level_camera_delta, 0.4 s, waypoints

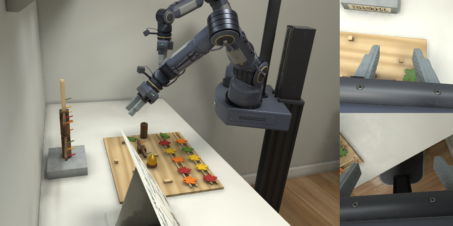R -16 305 1449, 0 100 0, 12 0 99, 110. L -129 423 1118, -65 73 -22, -32 0 95, 49. Base. Camera 591, 2 36 93, 100 -6 0

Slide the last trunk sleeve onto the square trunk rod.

R500500500500500500500 L577563592499500503500 B500500500
